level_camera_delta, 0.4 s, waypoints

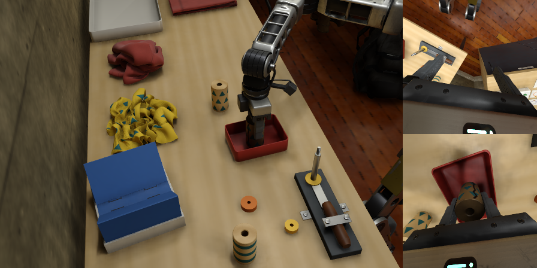R 87 783 798, 0 100 0, 18 0 -98, 49. L 450 493 457, 0 100 0, 47 0 -88, 110. Base. Camera 846, -5 71 71, 100 7 0

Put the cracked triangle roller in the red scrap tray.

R500500500500500500523 L500500500 B500500500
